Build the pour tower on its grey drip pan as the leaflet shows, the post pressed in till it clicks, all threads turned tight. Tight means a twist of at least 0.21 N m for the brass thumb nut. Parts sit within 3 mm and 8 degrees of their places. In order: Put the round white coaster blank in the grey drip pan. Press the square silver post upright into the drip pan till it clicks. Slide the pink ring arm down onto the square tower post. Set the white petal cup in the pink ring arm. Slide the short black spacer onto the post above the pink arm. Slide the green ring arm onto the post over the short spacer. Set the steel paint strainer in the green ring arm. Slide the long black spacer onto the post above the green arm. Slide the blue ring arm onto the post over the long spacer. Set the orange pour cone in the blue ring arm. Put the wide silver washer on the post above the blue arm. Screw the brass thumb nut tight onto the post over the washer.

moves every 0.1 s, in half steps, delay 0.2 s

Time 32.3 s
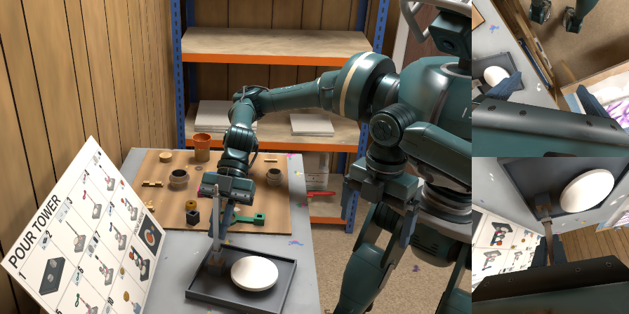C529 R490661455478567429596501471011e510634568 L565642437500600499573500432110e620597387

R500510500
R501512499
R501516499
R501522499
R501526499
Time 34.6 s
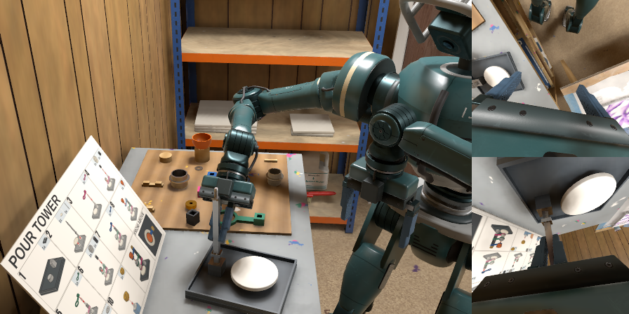C529 R490663455478567429596501471012e510634569 L565642437500600499573499432110e620597387

hold
hold
R505488513500500500520
R508478529501502499500
R503482552507510493500
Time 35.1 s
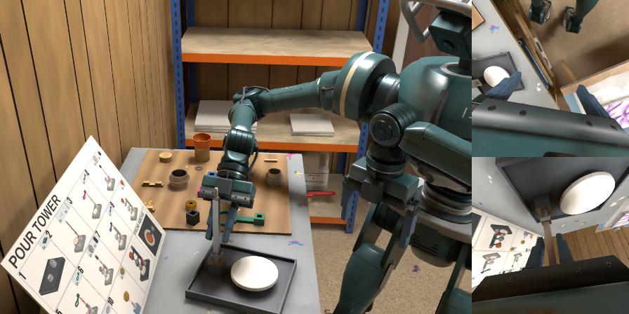C529 R490662455479567429596500471026e510634568 L565642437500600499573500432110e620597387

R498496569511520485500
R493510584515530478500
R488522590519536477500
R485526593520540475500
R486526594520542478500
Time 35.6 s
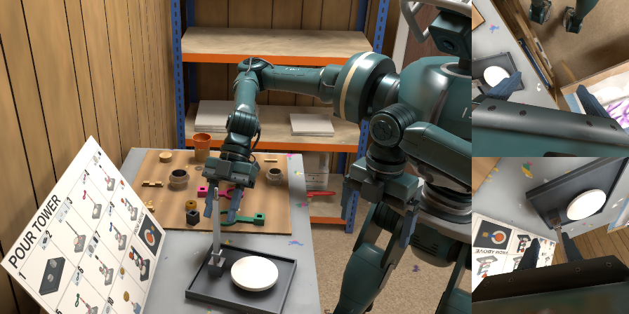C529 R490661473475576440589492454044e512617579 L565642437500600499573500432110e620597387

R485526595519542482500
R485526593518542484500
R486522585515542487500
R487518573514536491500
R491514554511526494500
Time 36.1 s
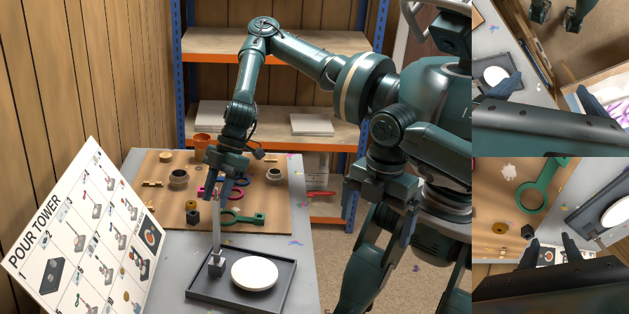C529 R486668498471589465562489422044e518591584 L565642437500600499573500432110e620597387

R494510536507518496500
R496504519504510498500
hold
hold
hold
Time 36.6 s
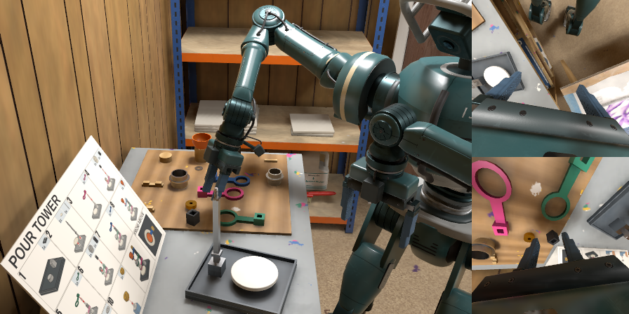C529 R484670509469592476545492411044e521584585 L565642437500600499573500432110e620597387

B500502497
B500508490
B500516481
B500524472
B500528467
B500529465
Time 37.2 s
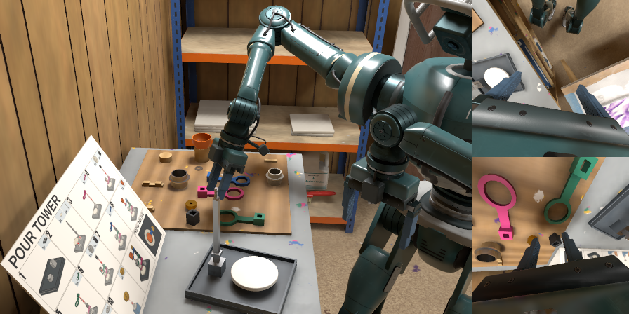C529 R488670512469592478542492409044e526584585 L566642436500600499571499429110e619597385

B500528466
B500524471
B500518479
B500510488
hold
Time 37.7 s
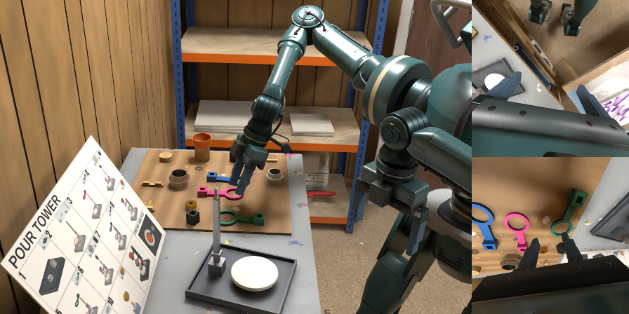C529 R500670518466592482531493405044e548584586 L569642433500600499562500421110e615597376

hold
hold
hold
hold
R486502517501508499500
R469504536506520497500
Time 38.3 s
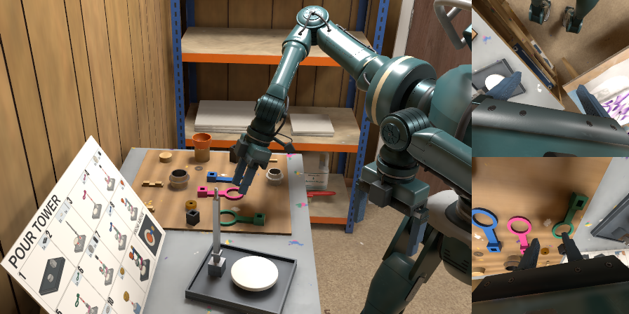C529 R501670518466592482529493405044e551584586 L569642433500600499561500420110e614597375

R451508555510530495500
R443510567511534497500
R455514554510528498500
R471518534506518500500
R486512515503508500500
